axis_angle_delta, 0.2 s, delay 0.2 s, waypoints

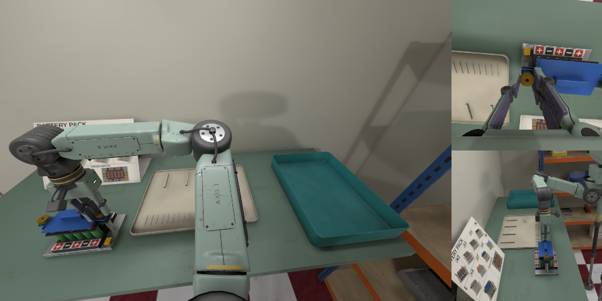R 568 345 130, 0 0 -100, -6 100 0, 25. Base. Camera 243 -11 560, 81 -10 -58, -12 -99 0

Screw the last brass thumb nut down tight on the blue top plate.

position: 0.0 0.0 0.0; rotation: 0.00 0.00 -1.00 51.5; gripper: 0.0
base: 0.0 0.0 0.0
